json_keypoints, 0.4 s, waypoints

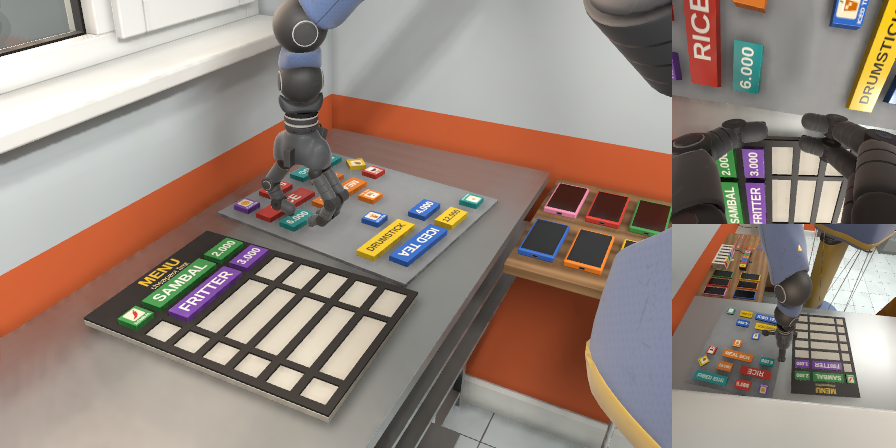R 231 -873 70, 1 0 -100, -68 73 0, 38, tips 0 -31 159, 15 30 160, -15 29 160. Base. Camera 494 177 661, -26 -83 -49, -95 30 0
{"arm": {"points": [230.1, -873.5, 189.6, 250.5, -894.6, 69.7, 211.3, -852.2, 69.4], "thumb": [0.0, -30.8, 158.8], "index": [15.2, 29.5, 160.3], "middle": [-15.2, 29.4, 160.5]}, "base": [0.0, 0.0, 0.000]}

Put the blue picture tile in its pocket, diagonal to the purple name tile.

{"arm": {"points": [71.8, -918.5, 173.6, 91.2, -940.7, 53.8, 53.8, -896.4, 53.5], "thumb": [0.0, -30.9, 158.8], "index": [15.2, 29.1, 160.2], "middle": [-15.2, 29.0, 160.4]}}
